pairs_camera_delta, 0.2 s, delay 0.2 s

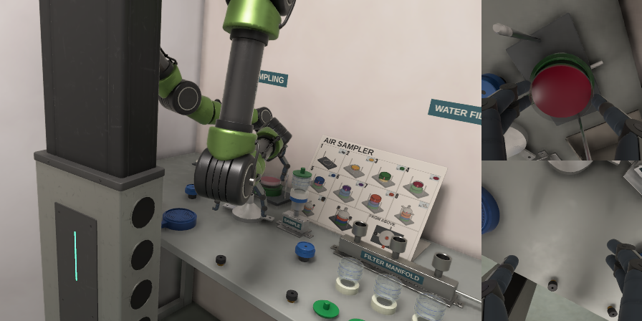R -2 136 1159, -10 95 30, 99 10 1, 122, tips 0 -70 145, 12 69 147, -12 69 147. L 112 63 1526, -10 95 30, 97 2 26, 80, tips 0 49 145, 12 -49 146, -12 -48 146. Base. Camera 582, 9 -95 -30

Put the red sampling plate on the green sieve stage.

R: position x=+0 y=+0 z=+0 rotation rx=+0.0 ry=+0.0 rz=-0.1 grip=-1 thumb thumb_x=+0 thumb_y=+0 thumb_z=+0 index index_x=+0 index_y=+0 index_z=+0 middle middle_x=+0 middle_y=+0 middle_z=+0 | L: position x=-2 y=+15 z=+6 rotation rx=+0.1 ry=+0.0 rz=+0.0 grip=-15 thumb thumb_x=+0 thumb_y=-10 thumb_z=+0 index index_x=+0 index_y=+8 index_z=+0 middle middle_x=+0 middle_y=+8 middle_z=+0 | base forward=+0 left=+0 turn_left=+0.0
